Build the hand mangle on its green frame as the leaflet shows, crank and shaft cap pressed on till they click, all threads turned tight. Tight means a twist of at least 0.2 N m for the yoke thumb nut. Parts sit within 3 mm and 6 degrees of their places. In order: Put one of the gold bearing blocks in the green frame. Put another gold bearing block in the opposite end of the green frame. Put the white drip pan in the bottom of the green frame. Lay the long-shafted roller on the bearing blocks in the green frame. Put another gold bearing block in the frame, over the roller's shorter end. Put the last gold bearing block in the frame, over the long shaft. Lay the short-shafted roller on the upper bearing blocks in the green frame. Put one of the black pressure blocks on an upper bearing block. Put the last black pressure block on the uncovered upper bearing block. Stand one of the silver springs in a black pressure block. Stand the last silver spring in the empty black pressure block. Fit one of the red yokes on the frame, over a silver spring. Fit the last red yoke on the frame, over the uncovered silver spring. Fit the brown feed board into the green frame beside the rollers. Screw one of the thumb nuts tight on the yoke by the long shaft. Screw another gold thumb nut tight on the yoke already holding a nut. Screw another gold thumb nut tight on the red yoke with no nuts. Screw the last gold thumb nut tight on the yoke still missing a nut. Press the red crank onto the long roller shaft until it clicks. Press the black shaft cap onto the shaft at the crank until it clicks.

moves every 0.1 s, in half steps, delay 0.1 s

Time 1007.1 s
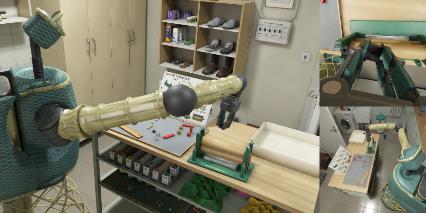C524 R594671577484598508571517432028e523602483

R584498429499476502500e511526510
R583500431501478503500e513528518
R580500433501480503500e515526528
R572506440500482500500e514526530
R557514451498484499500e513528527
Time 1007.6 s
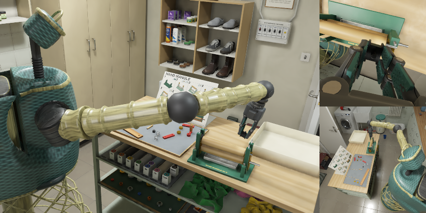C524 R616671558480598506583520448028e527610488

R532524474498490499500e509520518
R510528494e505514507
R500522504
R498514504
hold
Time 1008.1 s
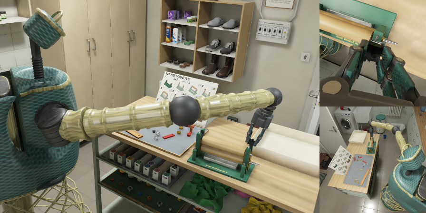C524 R620677554480598504585519451028e528613490

R499504502
hold
hold
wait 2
R497498501
R495496502
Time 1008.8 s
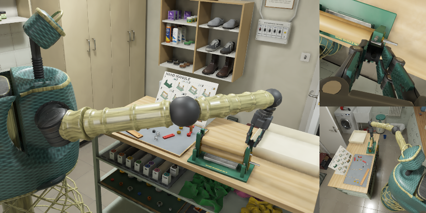C524 R620678554481598504585519451028e528614490

hold
hold
hold
R500506500503500499500
R499510497504500500500
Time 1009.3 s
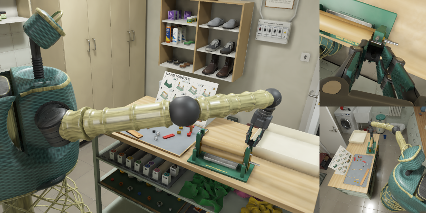C524 R620678554481598504585519451028e528614490

R499510497
R500506500
R500502504
R499500506
R499502506
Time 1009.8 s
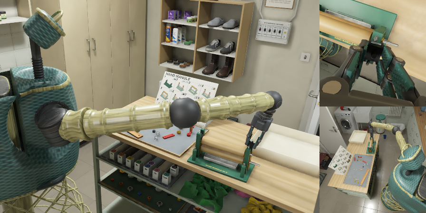C524 R620680554480598506585520451028e528615489

R499502506
R497500505
R495498506
R493500505
R491498504
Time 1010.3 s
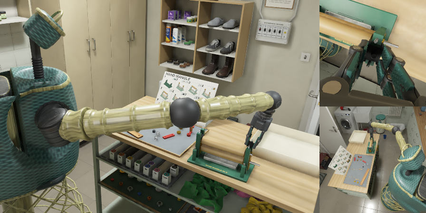C524 R620681555481598506585519451028e528614489

R491500504501498498500
R491502504499498493500
R489504503497498487500
R490506502498498483500
R492508503498498483500
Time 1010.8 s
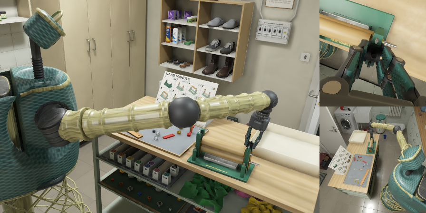C524 R619681555490599504586510451028e526611483

R493506501498498483500
R495504502498500490500
R496502500499500497500
hold
R497498501
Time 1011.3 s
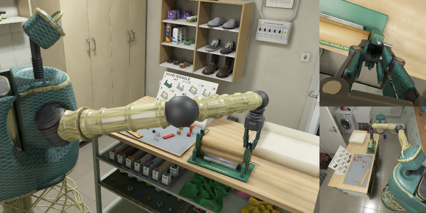C524 R618683555501600502587500451028e524609479

R497500501
R497512501e504512497
R498524499
R498530499
R497526501
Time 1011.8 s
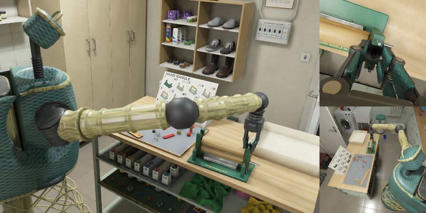C524 R618686555500600502587501451028e525611479

R497514501
hold
hold
R497500501500500500512
hold
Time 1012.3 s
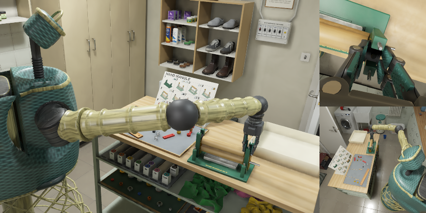C524 R618689555500600502587501451030e525612479

hold
R499498502
hold
hold
hold
R500470500
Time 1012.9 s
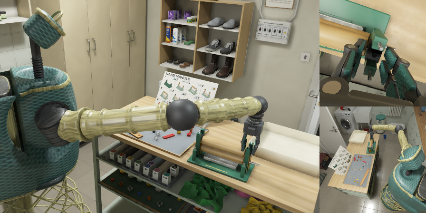C524 R618689555500600502587501451041e525612479

R496442503500500500492
R479426514e489470494
R458430525e487470486
R432456539498498499500e485470481
R412486552e487476482
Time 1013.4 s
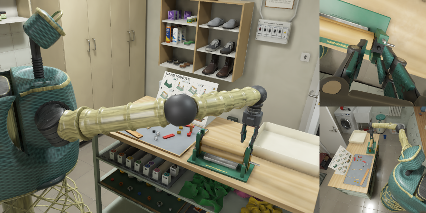C524 R612674559501600502587501451033e522604477

R403500558499498502500e488480485
R401500561e490480493
R399500560499498502500e490478497
R402500559e492480503
R402500559501498503500e495482506
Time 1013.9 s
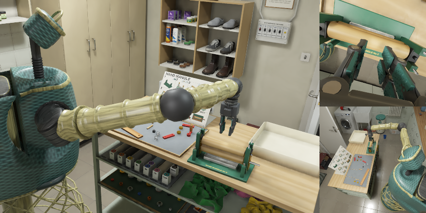C524 R586674574501600501588500452033e519598475

R401500561501498503500e496482512
R401500561499498502500e497478519
R399500560499498502500e497478523
R401500561e497478528
R403504558502498501500e498480530
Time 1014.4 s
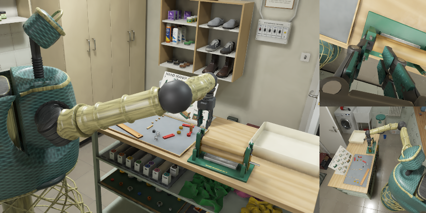C524 R560674590501600501589500454033e518592480

R406522555e502488535
R411544555499498502500e508496545
R414556552499498502500e510500550
R414558552e510502555
R415554551500498500500e509502556
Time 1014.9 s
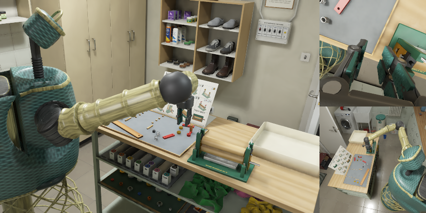C524 R535683605500600500589500455033e520590492

R414554552e510504564
R414556552502498501500
R415556551
R417554547499498502500e504508574
R425550545e505514573
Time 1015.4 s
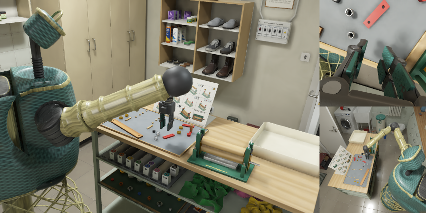C524 R512699618500600500590500457033e521591512

R449548532502498501500
R471544517
R488526505
R497508501500500500500
R500500500
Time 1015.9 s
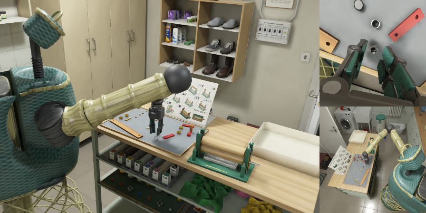C524 R502709624500600500591500458033e522593521

hold
hold
hold
R500500500
R502500501
hold
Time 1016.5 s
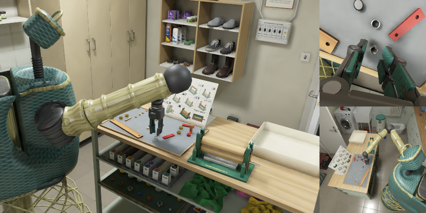C524 R503709624500600500591500458033e522593521

hold
hold
R500516500
R501530498e508520506
R501536498
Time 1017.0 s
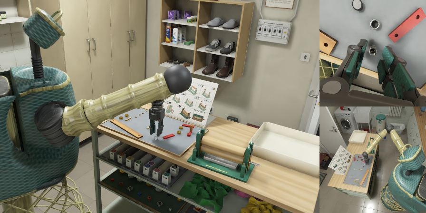C524 R503712624500600500591500458033e523595522

R502530501
R499518502
hold
hold
R499498497500500500480
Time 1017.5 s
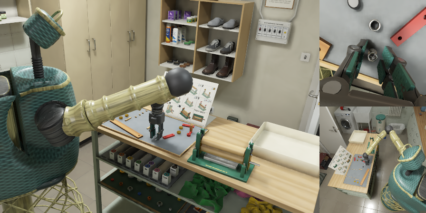C524 R503717624500600500591500458033e524597523

hold
hold
R499500502
hold
R500500500500500500495
R500500500
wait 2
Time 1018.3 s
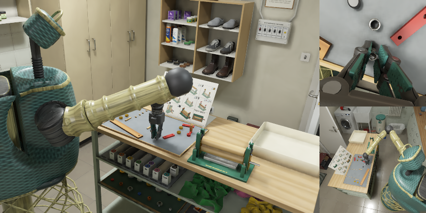C524 R503716624500600500591500458016e524597523

R503474499
R509446496e494478472
R528430481e494476450
R551428468500502500500e494478434
R569434459e494486429
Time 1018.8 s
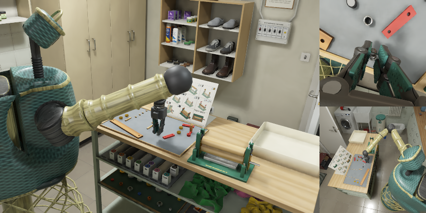C524 R509703620500600500590500457016e522592513

R575444455500502500500e494492429
R578450455500504500500e495494432
R578448453498504499500e492494437
R578448453e492496442
R578448453498502499500e492498446
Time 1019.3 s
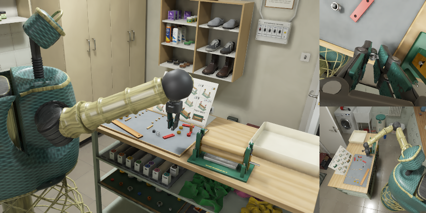C524 R530689608500600500589500455016e520591494

R579446451500504500500e491498448
R579448451500504500500e491498452
R578450453498504499500e492500460
R578452455e492500467
R577464456498502499500e494504472
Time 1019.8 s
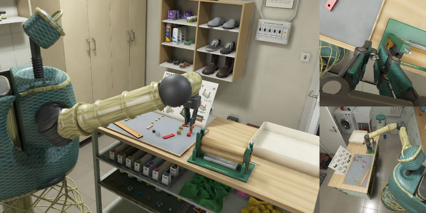C524 R552675594499600500588501452016e518591482

R571478458e499508477
R546500472
R516518490
R502522501
R499514502501502498500
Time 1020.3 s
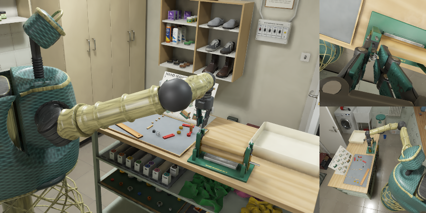C524 R562675588500600500588500452016e518593479

R498508499
R498504499500500500500
hold
hold
hold
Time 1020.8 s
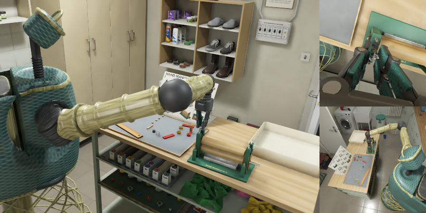C524 R562676588500600500587500451016e518594479

hold
hold
hold
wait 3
R499512502
R497526501
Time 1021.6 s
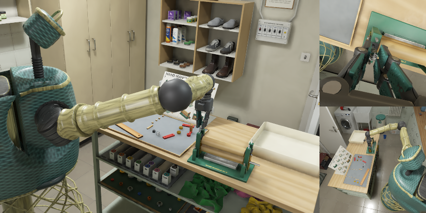C524 R562676588500600500587500451016e519594479

R499532502
R499526502
R499516502500502500500
Re503508499
hold
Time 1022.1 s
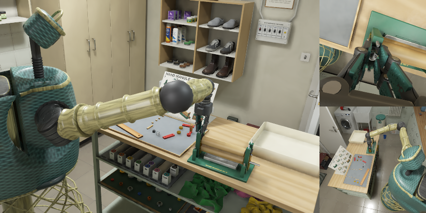C524 R562683588500600500587500451016e520596480

hold
R500500500500500500514
hold
hold
hold
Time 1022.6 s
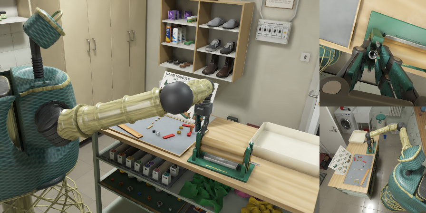C524 R562683588500600500587500451031e520596479

hold
R497498501
hold
hold
hold
R499474502
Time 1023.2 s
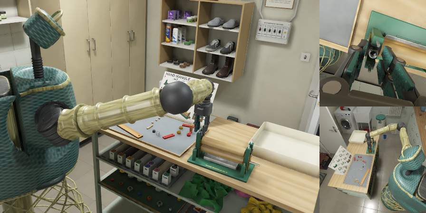C524 R562683588500600500587500451030e520596479

R495450506500500500503
R468454526500498500503e494478512
R440476550e498480530
R427504566500496500500e503484547
R426524570500496500500e506490553
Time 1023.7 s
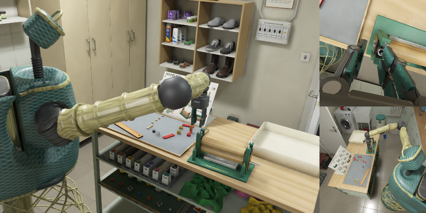C524 R554675595500600500587500452033e518591485

R426540565e509498556
R425546562500498500500e510500559
R426548565500496500500e510502564
R425550567e509504570
R426550565502496501500e506506571
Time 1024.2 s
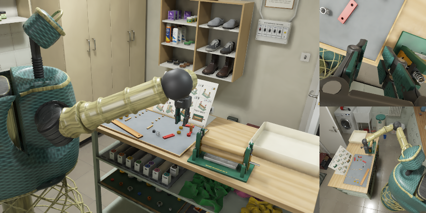C524 R534686613500600499589499454033e521590502

R426548565e504506574
R427548563502498501500e502508578
R427548563500496500500e502510580
R430546561e500514579
R437544557502498501500e498516573
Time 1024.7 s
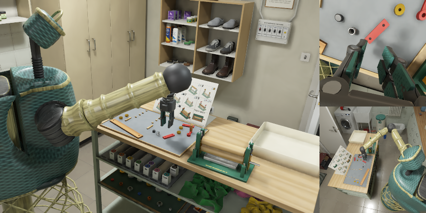C524 R514700631500600499590499457033e521592524

R456544538502498501500e499516554
R476540521e500516534
R490526506e502512514
Re502506501
hold
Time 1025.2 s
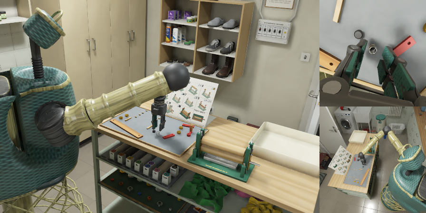C524 R506709638500600500591500458033e521596533

hold
R499514502
R499530502
R500536500
R500530500
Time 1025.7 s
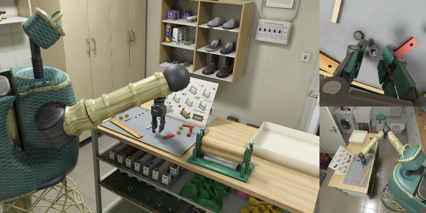C524 R506713638500600500591500458033e522598534

R499516497e505512503
Re504508497
R500500500
R499500502500500500479
hold
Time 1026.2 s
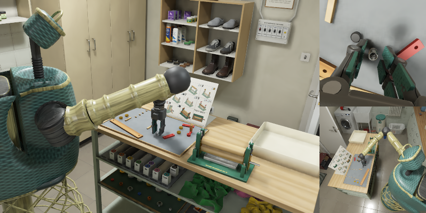C524 R506716638500600500591500458033e523599535

hold
hold
hold
R500500500500500500495
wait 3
R504472497
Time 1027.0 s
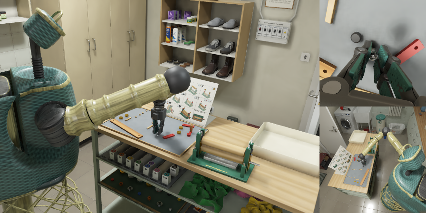C524 R506716638500600500591500458016e523599535

R511442492e494472472
R533424476e497470449
R554426461e499474432
R571434449500502500500e500482421
R576442445e500488421
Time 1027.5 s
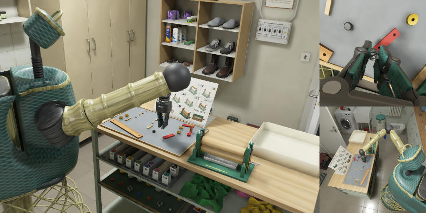C524 R517699630500600501590500457016e522592520

R579444444498502499500e500490426
R579442444e497490431
R580444442498502499500e496492435
R580446442e494496438
R581444443500502500500e492496442
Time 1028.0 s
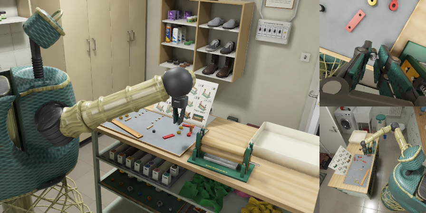C524 R538684614500600500590500456016e521591500

R580446442e492496446
R579444444498502499500e493496453
R579446444e494500459
R582466441498502499500e497508462
R589486438500502500500e501516464
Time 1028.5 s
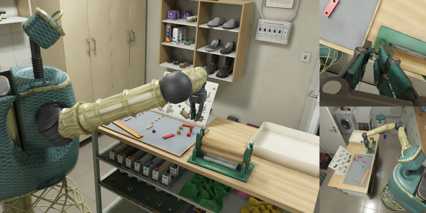C524 R560670598500600500589500455016e519591487

R592498435500502500500e502520470
R590502434e503520472
R589504436498502499500e505522478
R589504436e507522483
R589504436499502497500e505520487
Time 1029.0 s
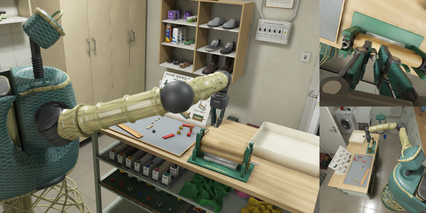C524 R585670581499600500588501453016e520597480

R592504435e506520492
R592504435499502497500e508522497
R589504436498504499500e509522505
R586506439e511524510
R580506445
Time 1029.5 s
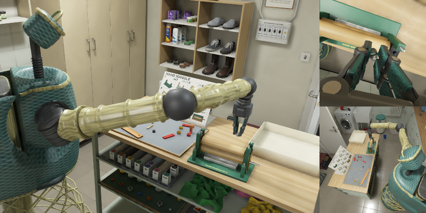C524 R610672563499600500587501451016e523604480

R556510461
R527516482
R510516494
R506512497
hold
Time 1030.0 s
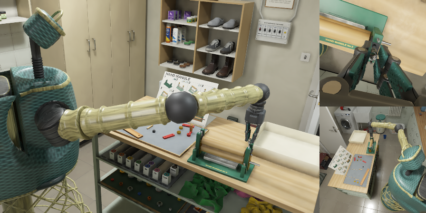C524 R619676556500600500587500451016e524607482

R500502500
R499500502
hold
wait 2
R499512502
R499524502
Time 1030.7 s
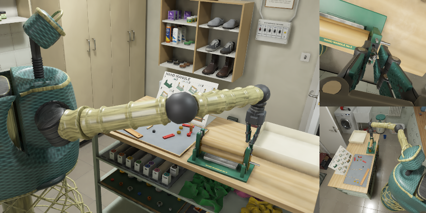C524 R619676556500600500587500451016e525607483

R500530500
R500526500501502498500
R499514502
hold
R497500501
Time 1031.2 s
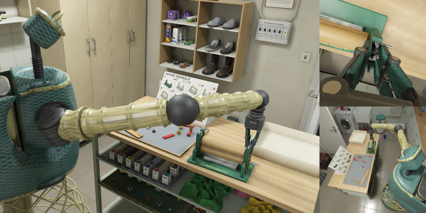C524 R619683556500600500587500450016e525609482

hold
R500500500499500502514
hold
R499500502500500500500
hold
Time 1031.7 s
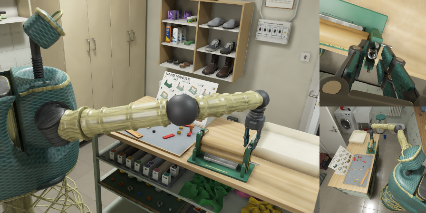C524 R619683556500600500587500450030e525609483

hold
hold
hold
R493472505e497494496
R485448512500500500506e493482496
